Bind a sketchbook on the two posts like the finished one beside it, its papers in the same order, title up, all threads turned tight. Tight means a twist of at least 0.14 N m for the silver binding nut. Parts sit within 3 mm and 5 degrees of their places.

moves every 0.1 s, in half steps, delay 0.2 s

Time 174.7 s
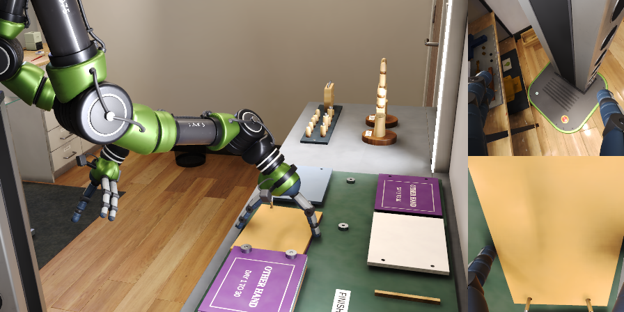C522 R519644503508600498407508535126t500427645i512599632m488599632e437560457 L406647534478570432428535559126t500575645i512426647m488426647e362552547

R509428529501498502500t500486493i500496502m500495502
R523440560i500495502m500495502
R533462590501496502500i500495503m500495503
R541484611499494503500i500494504m500495504
R543494616499492503500
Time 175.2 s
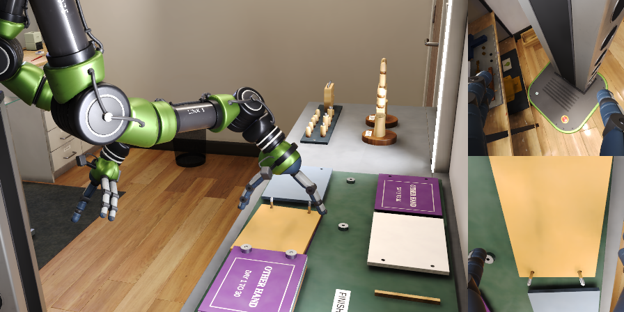C522 R520632507507600498407508535126t500415639i512593635m488592635e437559458 L406647534478570432428535559126t500575645i512426647m488426647e362552547

R536500602
R526504578501496502500
R514504546
hold
hold
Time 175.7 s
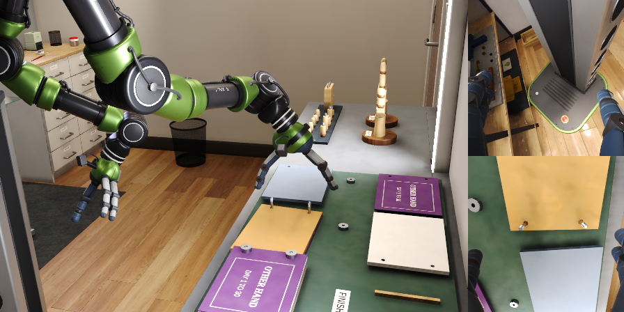C522 R529631530506600497405506531126t500412638i512587639m488587639e452552476 L406648534478570432428535559126t500575645i512426647m488426647e362552547

hold
hold
hold
hold
B502504500
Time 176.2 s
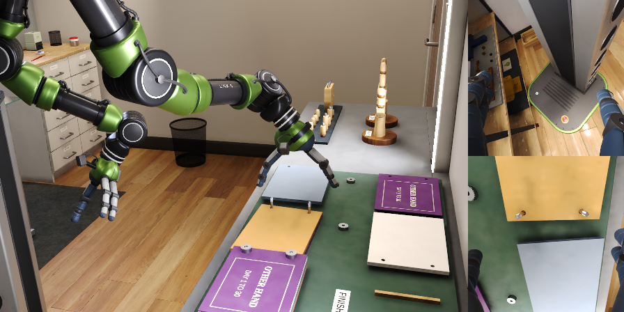C522 R530631532506600498405506530126t500412638i512587639m488587639e454551478 L406647534478570432428535559126t500575645i512426647m488426647e362552547

R497498499 B507515500
B514529500
B521541500
B524547500
B523547500
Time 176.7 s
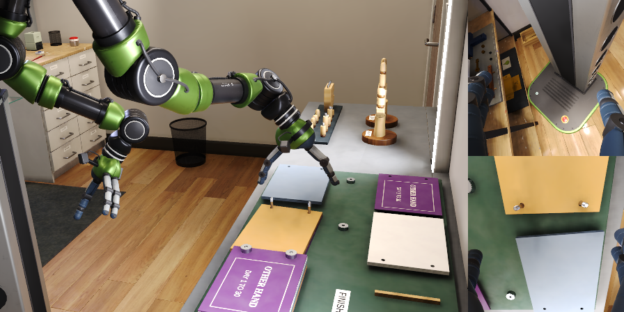C522 R531630537506600499405506531126t500412638i512587639m488587639e455551484 L407647538478571433428535560126t500575645i512426647m488426647e364552553

B519539500
B513526500
hold
hold
hold
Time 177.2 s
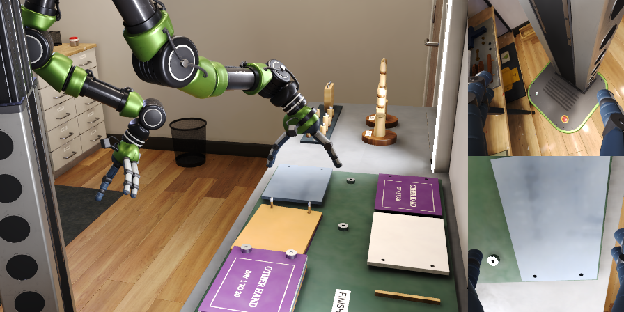C522 R538631564505600497405506530126t500412638i512587639m488587639e461551507 L414648565478569431427536559126t500575645i512426647m488426647e369552576

hold
hold
hold
hold
hold
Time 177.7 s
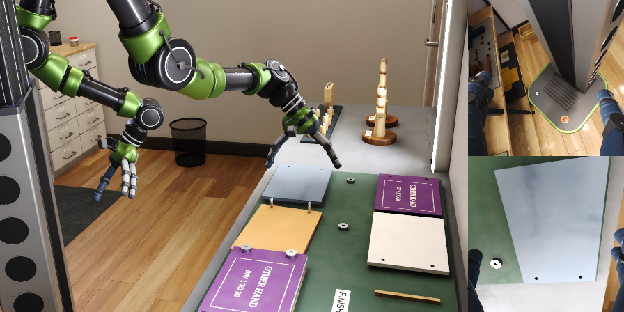C522 R537631560506600498405506531126t500412638i512587639m488587639e461551507 L413647562478570432428535560126t500575645i512426647m488426647e369552575

hold
hold
hold
hold
R498502501
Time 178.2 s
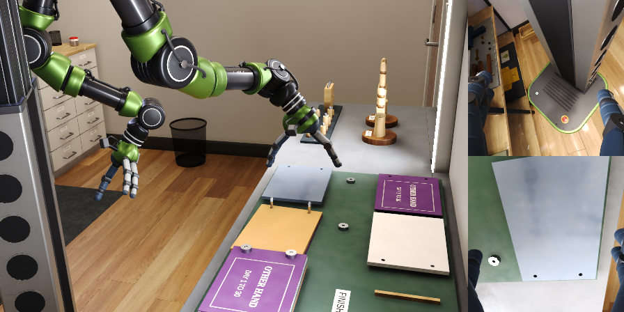C522 R537631562506600498405506530126t500412638i512587639m488587639e461551508 L413647563478570432428535559126t500575645i512426647m488426647e369552576

R494514502
R490530501500498500500
R487540500
R487542498502498499500
R489536499
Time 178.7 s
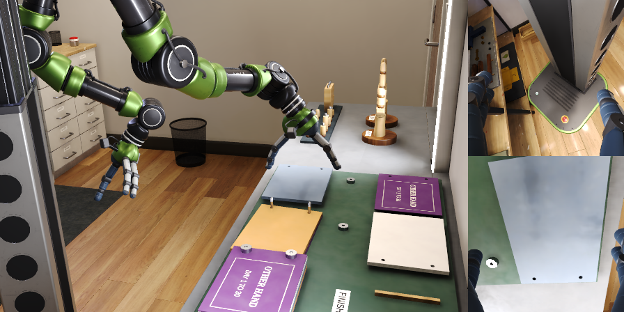C522 R536633562505600498405506530126t500412638i512587639m488587639e461550508 L413648563478570432428535559126t500575645i512426647m488426647e369552576

R494528500
R496522501
R497520499
R497520499
R497518497
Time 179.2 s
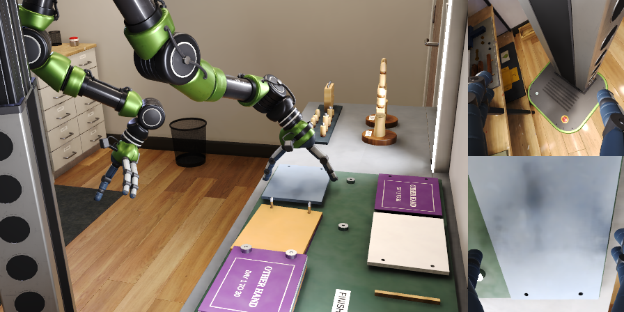C522 R535641562506600498405506529126t500412638i512587639m488587639e463549510 L413647563478570432428535559126t500575645i512426647m488426647e369552576

R499512498
R499506498
hold
hold
Rm500499500
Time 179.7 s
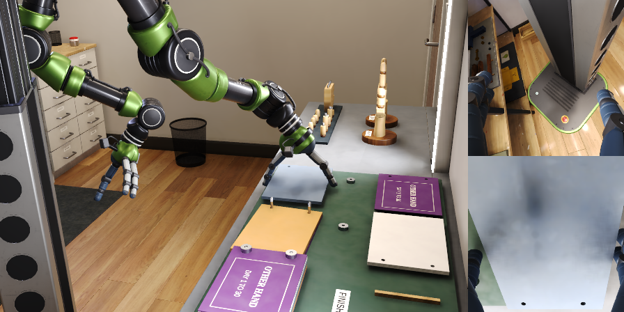C522 R535644562506600498405506529126t500412638i512587639m488587639e464548512 L413647563478570432428535559126t500575645i512426647m488426647e369552576

R497496499m500498501
R499476498i500499501
R499454498i500498501
R499436498i500499501
R495434497
R497452499
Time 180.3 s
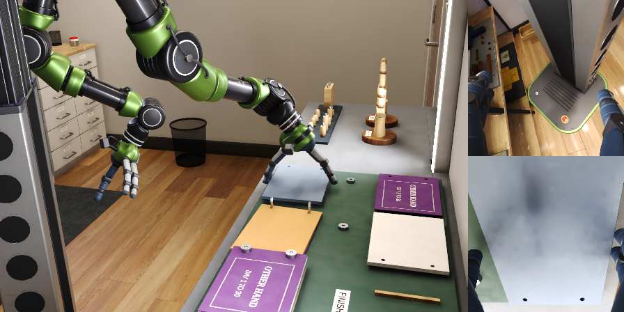C522 R535640562506600498405506529126t500412638i512586639m488586639e462550509 L413648563478570432428535559126t500575645i512426647m488426647e369552576

R497476499
hold
hold
hold
hold
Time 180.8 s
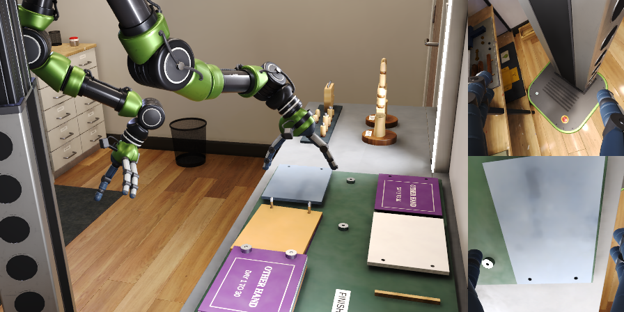C522 R535633562506600498405506529126t500412638i512586640m488586639e460551507 L413647563478570432428535559126t500575645i512426647m488426647e369552576

R497516499
R497532499
R497542499
R498538501
R497532499
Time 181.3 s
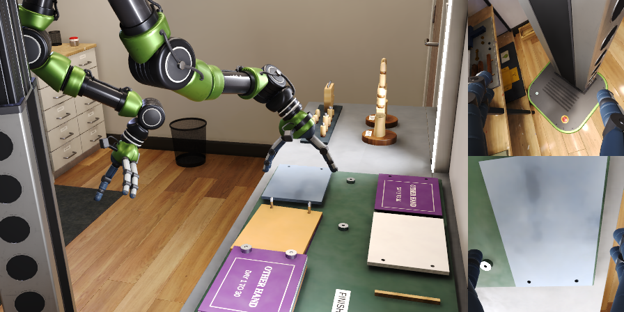C522 R535635562506600498405506529126t500412638i512586640m488586639e461551508 L413647563478570432428535559126t500575645i512426647m488426647e369552576

R497526499
R497522499500500500500
R497520499
R497514499
hold
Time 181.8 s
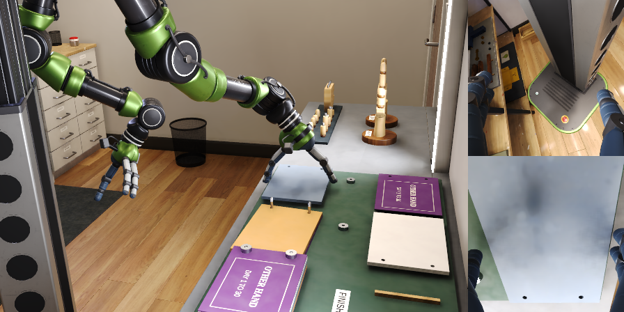C522 R535642562506600498405506529126t500412638i512586640m488586639e463549511 L413647563478570432428535559126t500575645i512426647m488426647e369552576

hold
R497500497500500500500
Rm500501500
hold
R499500498t500515507
hold
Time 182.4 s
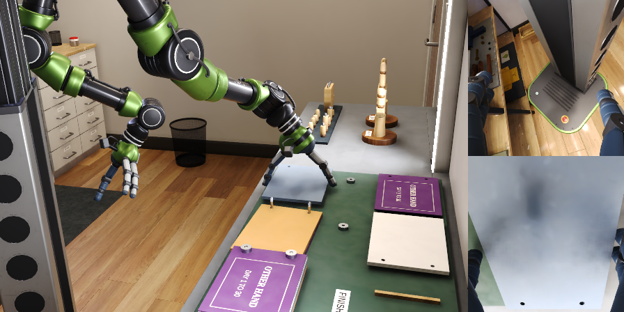C522 R534644562505600498405505529126t500412638i512586639m488586639e464548512 L413647563478570432428535559126t500575645i512426647m488426647e369552576

Rt500514506m500499500
Rt500516505i500499500
Rt500518505
Rt500519506
Rt500519505
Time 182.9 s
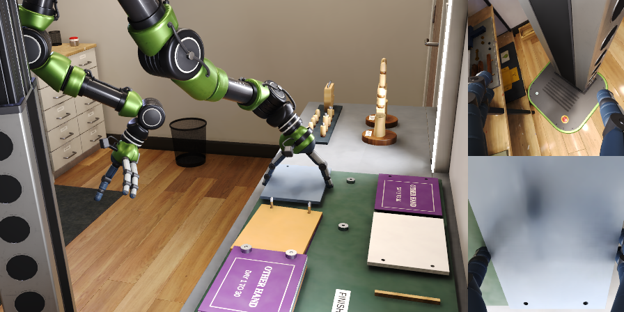C522 R535644562506600498405506529126t500423643i512588638m488588638e464548512 L413647563478570432428535559126t500575645i512426647m488426647e369552576

Rt500519505
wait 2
R496498499
R496496499
R496492499
R497488499
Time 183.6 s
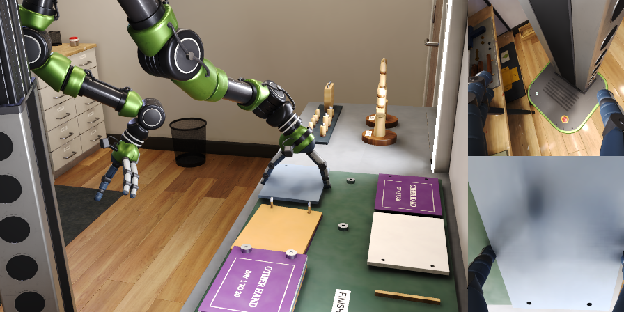C522 R535644562506600498405507529126t500429645i512592635m488592635e464548512 L413647563478570432428535559126t500575645i512426647m488426647e369552576

R499482498
R499478498
R499472498
R497470499
R498476501
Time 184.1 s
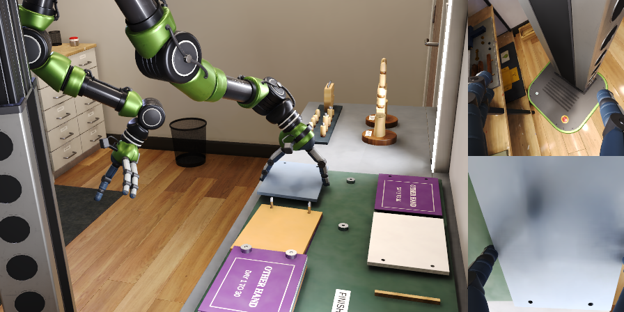C522 R534642562505600498405506529126t500431645i512594634m488594634e463549510 L413647563478570432428535559126t500575645i512426647m488426647e369552576

R497486499
hold
hold
hold
hold
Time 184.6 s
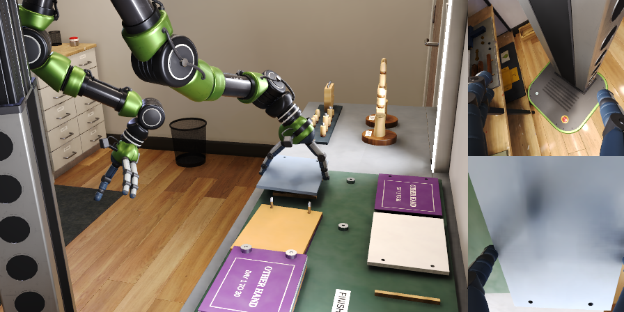C522 R534638562505600498405506529126t500431645i512594634m488594634e461550509 L413647563478570432428535559126t500575645i512426647m488426647e369552576

R499478496
R496460489
R489452459
R481460426
R471476396500502500500
R469488382499504498500
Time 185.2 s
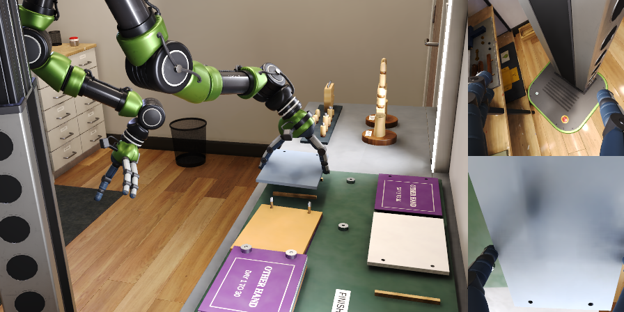C522 R534632559505600498405506529126t500431645i512594634m488594634e459552505 L413648563478570432428535559126t500575645i512426647m488426647e369552576

R465496377
R467498376499504498500
R467498376
R468498378
R465498377499502498500
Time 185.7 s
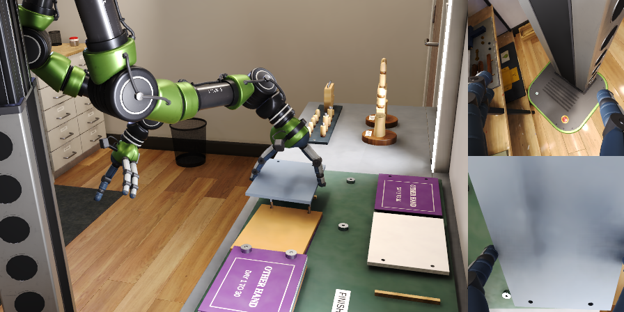C522 R527630534506600498405506531126t500431645i512594634m488594634e444560486 L413647563478570432428535559126t500575645i512426647m488426647e369552576

R466498379499504498500
R465498377499504496500
R466500379
R466500379497502497500
R468502384497504497500
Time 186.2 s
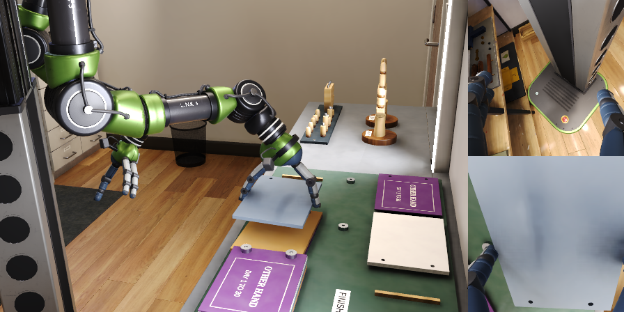C522 R520630507507600498406508533126t500431645i512594634m488594634e427561473 L413647563478570432428535559126t500575645i512426647m488426647e369552576

R476512409
R483522440499502498500
R491520471
hold
R499502498
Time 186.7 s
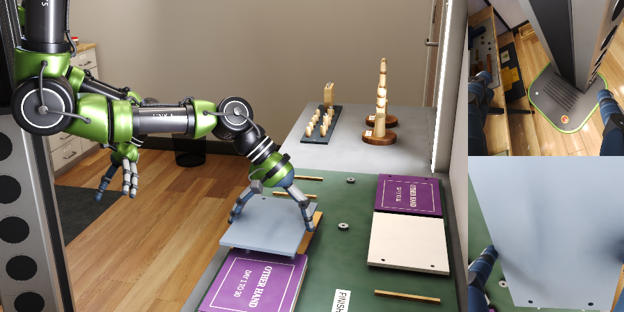C522 R514632487509600497407509535126t500431645i512594634m488594634e413559470 L413647563478570432428535559126t500575645i512426647m488426647e369552576

hold
hold
R507500523
R517500547
R524502564
R525502567
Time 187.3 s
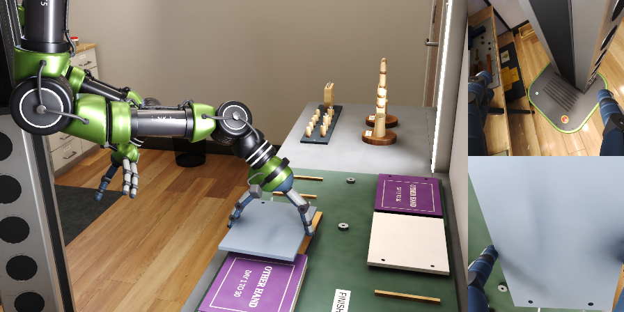C522 R514634487509600497407510535126t500431645i512594634m488594634e413559470 L413647563478570432428535559126t500575645i512426647m488426647e369552576

R522506562
R519506553500500500500
R510508532
R505508515
R499508503
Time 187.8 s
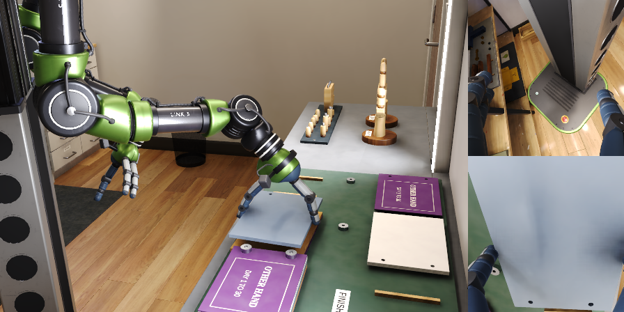C522 R520635500509600497407510535126t500431645i512594634m488594634e423560471 L413647563478570432428535559126t500575645i512426647m488426647e369552576

R497508499
R497512499
R498516501
R500520500
R500522500
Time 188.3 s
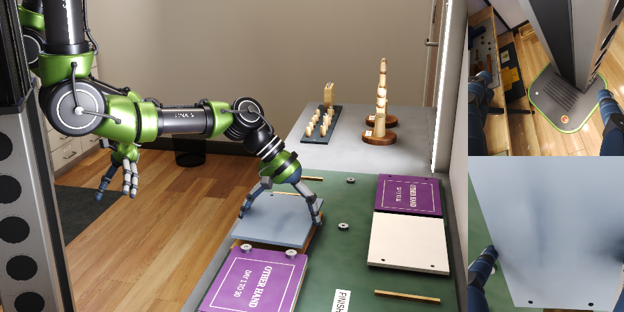C522 R520637502509600497407510535126t500431645i512594634m488594634e424560472 L413647563478570432428535559126t500575645i512426647m488426647e369552576

R499522498
R498520501
R498514501
hold
hold
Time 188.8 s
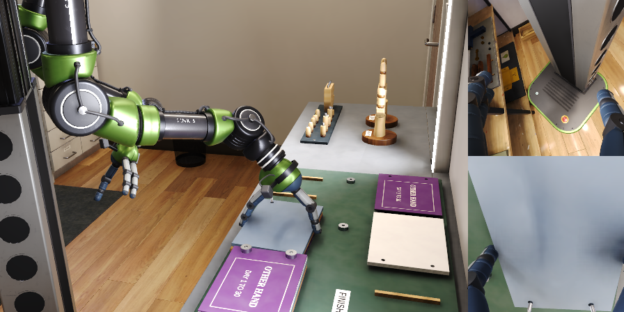C522 R520642502509600497407510535126t500431645i512594634m488594634e426561473 L413647563478570432428535559126t500575645i512426647m488426647e369552576

hold
hold
hold
R497498499t500507502i500496503m500496503
R494498500t500499500i500500501m500500501
R492498502t500498500i500502499m500502499
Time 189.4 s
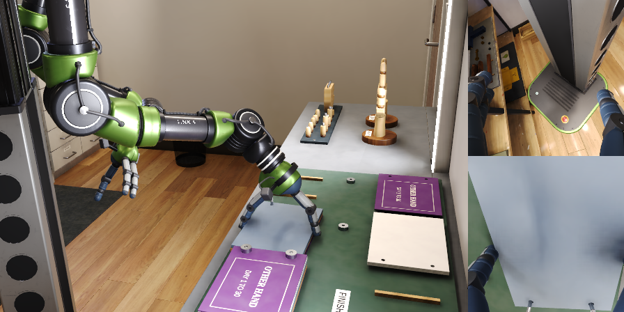C522 R520643502509600497407510535126t500431646i512594634m488594634e426561473 L413647563478570432428535559126t500575645i512426647m488426647e369552576

R492498502t500497500i500503498m500503498
R492496502t500497500i500504497m500504497
R492490500i500502499m500502499
R492474494500506500500i500498501m500498501
R489458487500518500500i500495503m500494503
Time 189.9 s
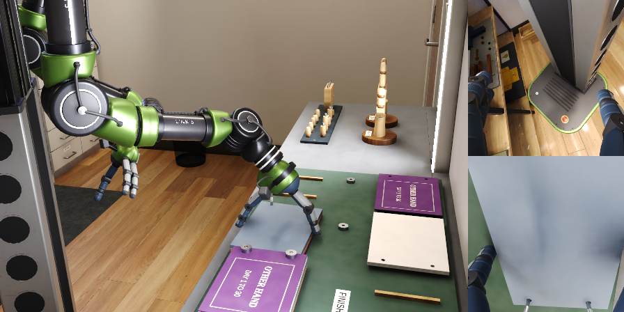C522 R519643503509600497407510535126t500427645i512598632m488598632e425561473 L413647563478570432428535559126t500575645i512426647m488426647e369552576

R484452469501538502500t500496499i500493504m500493504
R478456457503556501500t500488494i500494503m500494503
R473464448503568503500t500487493i500494504m500495504
R471468448503572501500i500494504m500494504
R475472453503574501500i500496503m500496503
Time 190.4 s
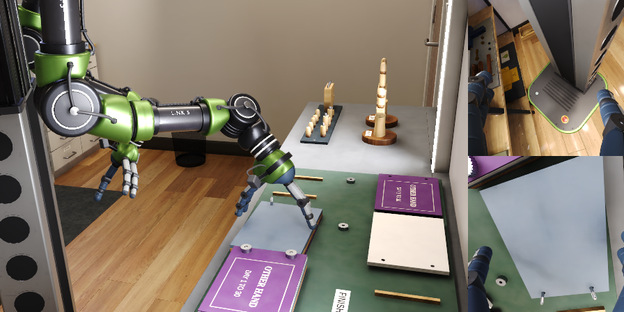C522 R516634497508600496418509556126t500419642i512591636m488591636e423560471 L413647563478570432428535559126t500575645i512426647m488426647e369552576

R479476459502574499500
R482478464502574499500
R483480467502574499500
R485482471504574499500
R485484473503574497500
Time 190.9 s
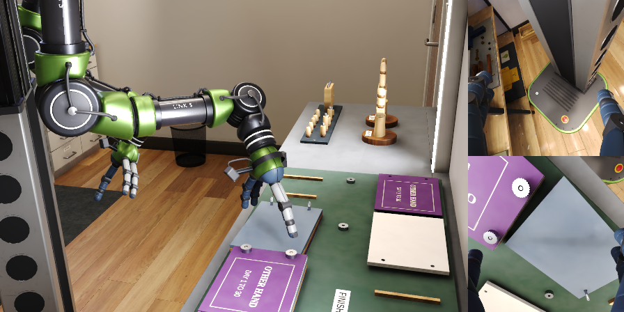C522 R510628487505600495465506593126t500413638i512587639m488587639e423560472 L413647563478570432428535559126t500575645i512426647m488426647e369552576

R486484475503574497500
R486484477503574497500
R491486478505572496500
R500488479506572492500
R515490481510570486500
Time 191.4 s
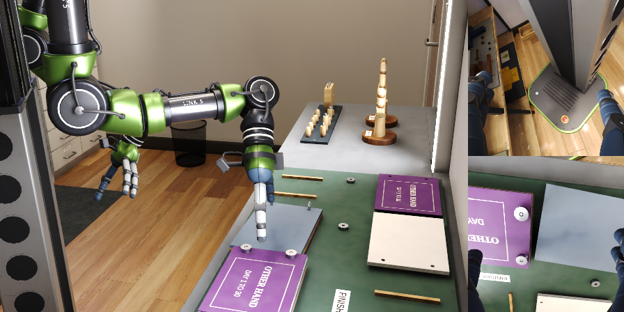C522 R508625482505600496515504599126t500413638i512586639m488586639e426561474 L413647563478570432428535559126t500575645i512426647m488426647e369552576

R529492480514568479500
R538492482515566474500
R540492481516566472500
R538492480517566474500
R533490477518566476500
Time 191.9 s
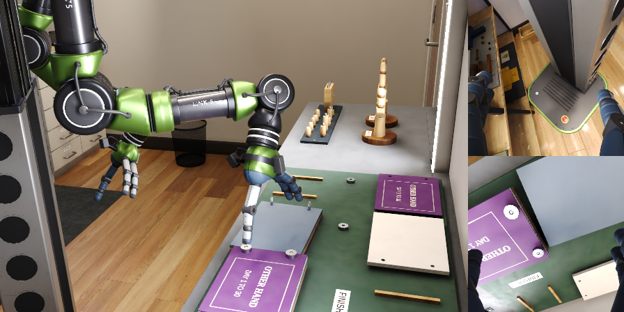C522 R513623478517598499562490578126t500413638i512586639m488586639e429561476 L413647563478570432428535559126t500575645i512426647m488426647e369552576

R526490477519568479500
R520490477519568481500
R516490476520568483500
R509490476520568485500
R504490478518560490500
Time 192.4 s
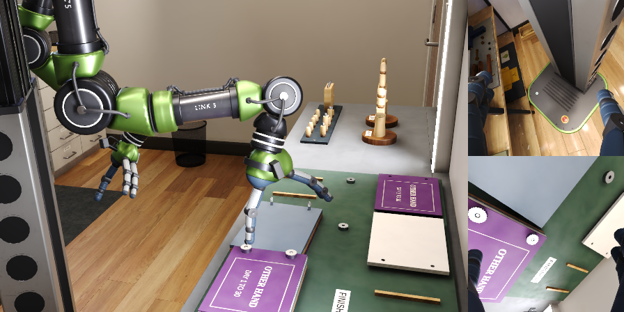C522 R520621473534594499588469535126t500413638i512586639m488586639e430561476 L413647563478570432428535559126t500575645i512426647m488426647e369552576

R500492481515550493500
R498494488510530497500
hold
hold
hold
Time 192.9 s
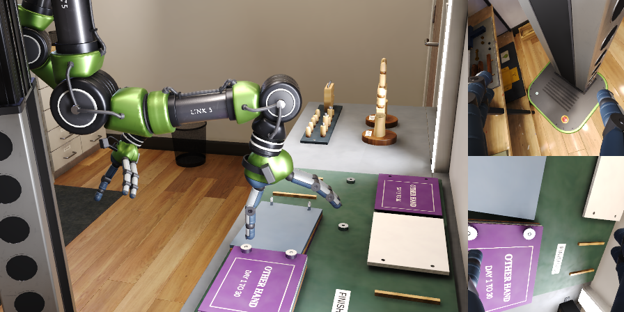C522 R521620469539592496592461497126t500413638i512586639m488586639e429561476 L413647563478570432428535559126t500575645i512426647m488426647e369552576

B500500501
B500500507
B501499520
B501499535
B502499549
R501500502 B502499560
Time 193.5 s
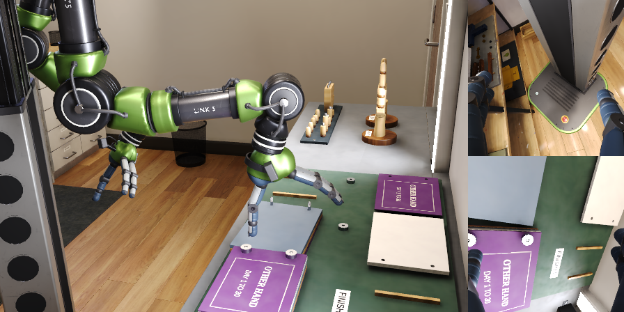C522 R523620473539592498592461500126t500413638i512586639m488586639e431561477 L412647563481570431425535557126t500575645i512426647m488426647e368552575

B502498568
B502498573
B503498576
B503498575
B502498570
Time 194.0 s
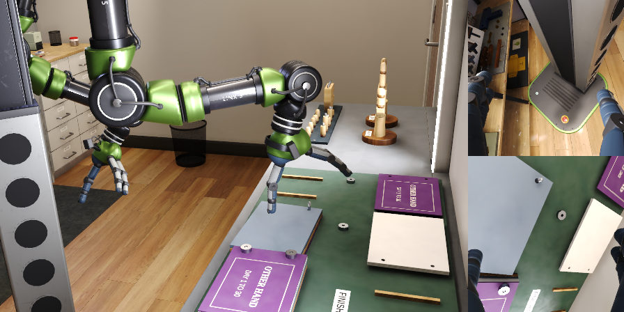C522 R533620503538592507590461521126t500413638i512586639m488586639e442561484 L404647564497570429414535538126t500575645i512426647m488426647e359552566

B502498562
B502498552
B501499540
B501499526
B500499512
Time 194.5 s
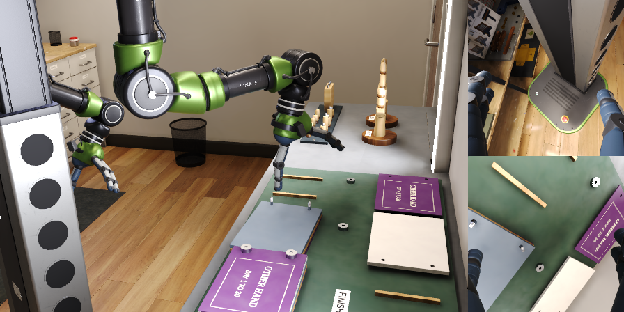C522 R536620533536592515582461541126t500413638i512586639m488586639e452561495 L397647563514570430408535517126t500575645i512426647m488426647e353552554

B501498513
B501496526
B502493540
B502492541
B502495529
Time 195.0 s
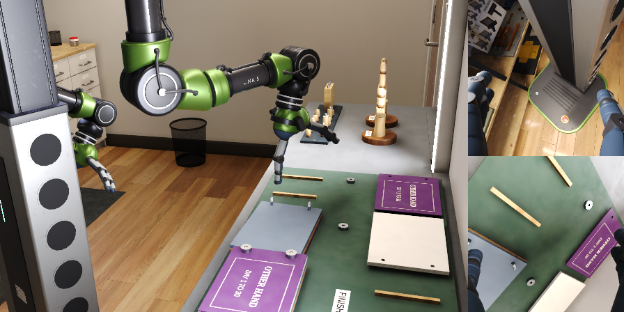C522 R536620545534592519578461549126t500413638i512586639m488586639e457561500 L394647561521570432407535508126t500575645i512426647m488426647e351552547

hold
B500500502
B500500501
B500499504
B500499506
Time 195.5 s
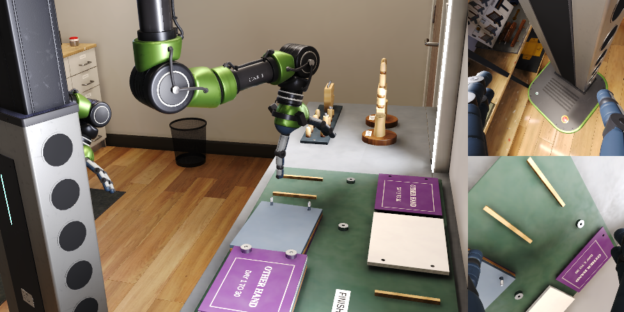C522 R537620551533592520575461553126t500413638i512586639m488586639e460561502 L394647560524570433406535503126t500575645i512426647m488426647e351552544

B501498508
B501498509
B501498510
B500498511
B500498513
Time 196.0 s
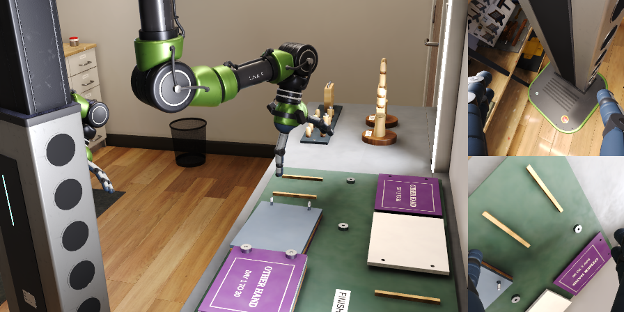C522 R537620554532592521574461555126t500413638i512586639m488586639e461561503 L394647560526570434406535501126t500575645i512426647m488426647e352552542

B501498514
B501498515
B501497516
B501497517
B501497517
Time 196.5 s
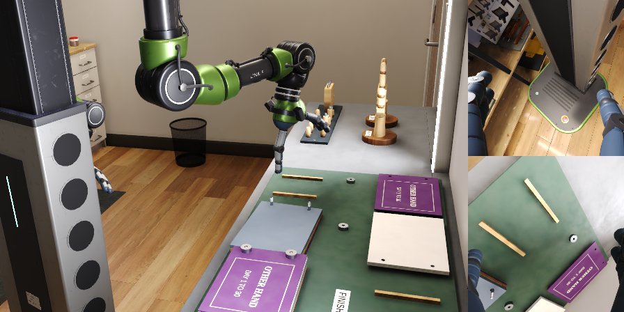C522 R536620560531592523571461559126t500413638i512586639m488586639e463561505 L393647558529570435406535496126t500575645i512426647m488426647e352552539

B501497517
B501496518
B501496518
B501497518
B501497518
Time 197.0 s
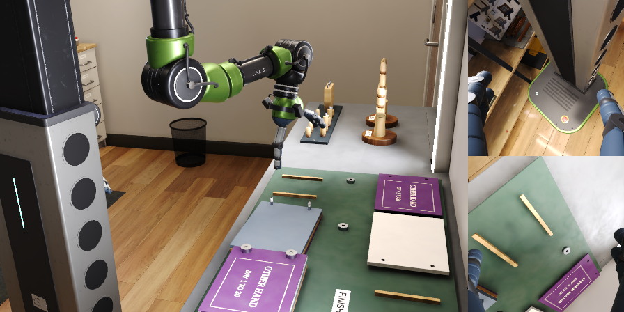C522 R535620568530592525567461563126t500413638i512586639m488586639e465561508 L393647557533570437407535490126t500575645i512426647m488426647e353552535

B501497518
B501497518
B501497517
B501497517
B500497516
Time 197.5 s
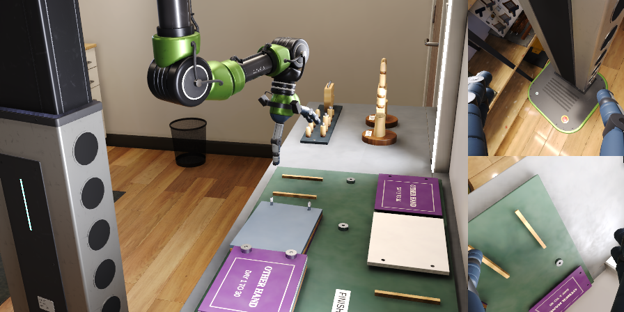C522 R533620576528592527563461568126t500413638i512586639m488586639e468561511 L392647555537570439408535484126t500575645i512426647m488426647e354552531

B500497515
B501498514
B501498513
B501498512
B500498510
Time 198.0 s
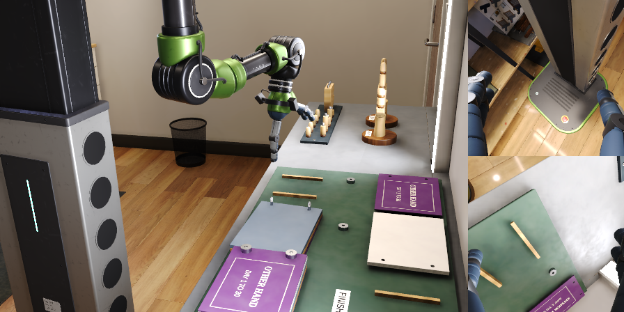C522 R532620582527592528559461571126t500413638i512586639m488586639e470561514 L392647554541570441409535479126t500575645i512426647m488426647e355552527

B501498509
B500499508
B500499506
B500499504
B501499503
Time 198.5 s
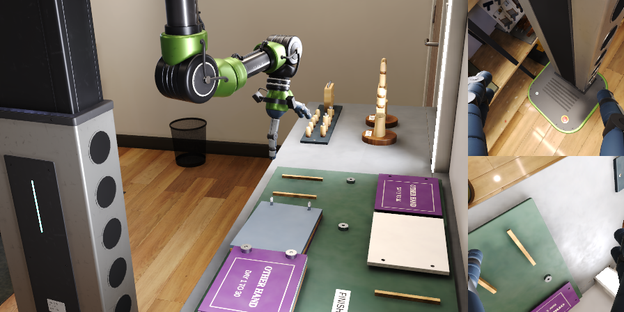C522 R530620586526592529556461573126t500413638i512586639m488586639e471561516 L391647553543570443410535476126t500575645i512426647m488426647e355552525

hold
hold
hold
hold
hold
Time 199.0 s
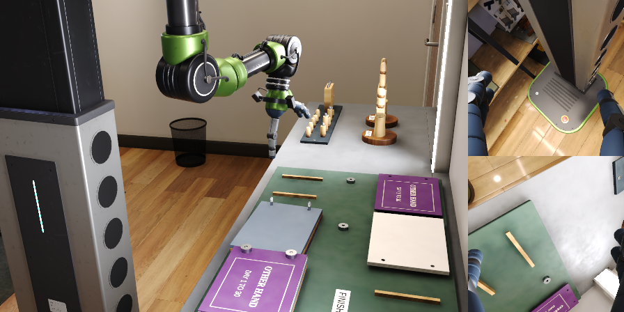C522 R530620587525592529556461573126t500413638i512586639m488586639e472561516 L392647553543570443410535475126t500575645i512426647m488426647e356552524

hold
hold
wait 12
R526502483501508504500
R557506467504516505500
R589510449504526507500
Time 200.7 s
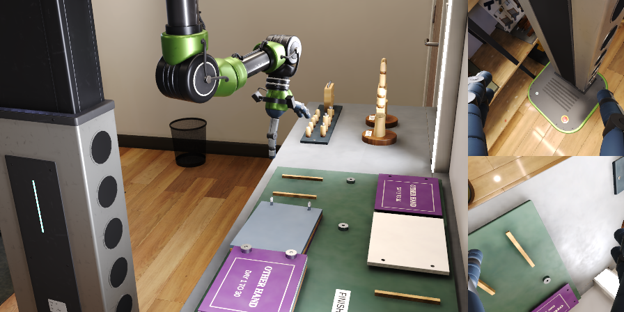C522 R530620587525592529556461573126t500413638i512586639m488586639e472561516 L391647553543570443410535475126t500575645i512426647m488426647e356552524

R604514436502530508500
R608516424500532508500
R606518416499534509500
R600518410496534508500
R592520406494534508500
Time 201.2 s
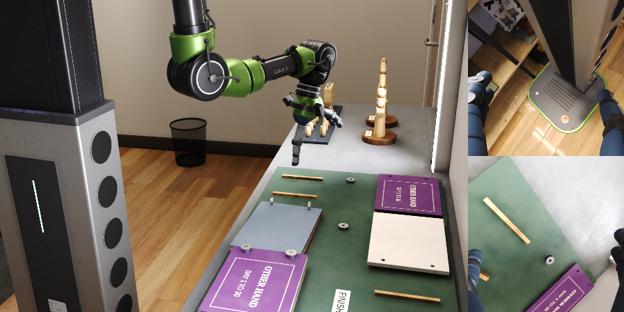C522 R550623574525593526571464560126t500413638i512586639m488586639e476561521 L391647553543570443410535475126t500575645i512426647m488426647e356552524

R584520400492536507500
R578520394492536507500
R572520387492538507500
R564520383492538509500
R556518380490538509500
